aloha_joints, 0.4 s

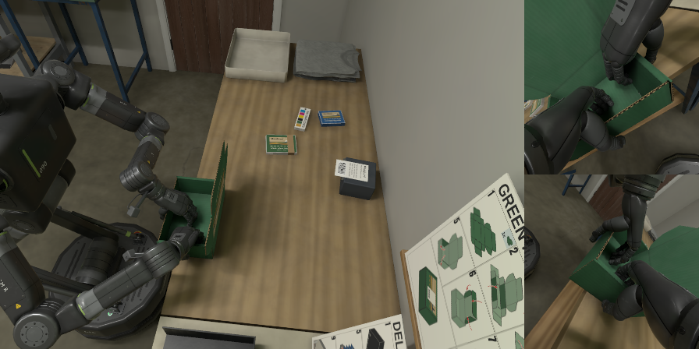R joints 41 36 -36 97 80 -75 -59, 473 -132 825, 18 8 -98, -1 100 8, 31, tips 16 27 124, 21 73 125, 4 73 125, -12 70 122, -27 72 109. L joints 50 11 -68 109 17 -102 71, 417 -33 819, -6 0 -100, -100 2 6, 62, tips 15 -7 124, 21 -86 125, 4 -84 125, -12 -80 121, -28 -82 109. Torso joints 264. Base. Camera 700 -602 1822, -2 62 -78, 100 9 4
[0.881, 0.192, -1.195, 1.899, 0.302, -1.788, 1.246, 0.65, 0.015, -0.007, 0.124, 0.021, -0.086, 0.125, 0.004, -0.084, 0.125, -0.012, -0.080, 0.121, -0.028, -0.082, 0.109, 0.718, 0.632, -0.637, 1.693, 1.391, -1.309, -1.022, 0.32, 0.016, 0.027, 0.124, 0.021, 0.073, 0.125, 0.004, 0.073, 0.125, -0.012, 0.070, 0.122, -0.027, 0.072, 0.109, 0.264, 0.000, 0.000, 0.000]

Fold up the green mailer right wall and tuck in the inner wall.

[0.876, 0.190, -1.194, 1.884, 0.319, -1.782, 1.238, 0.64, 0.015, -0.009, 0.124, 0.021, -0.085, 0.125, 0.004, -0.084, 0.125, -0.012, -0.080, 0.121, -0.028, -0.083, 0.109, 0.738, 0.632, -0.667, 1.698, 1.343, -1.333, -0.996, 0.11, 0.016, 0.039, 0.121, 0.021, 0.063, 0.124, 0.004, 0.068, 0.125, -0.012, 0.066, 0.121, -0.027, 0.068, 0.109, 0.264, 0.000, 0.000, 0.000]
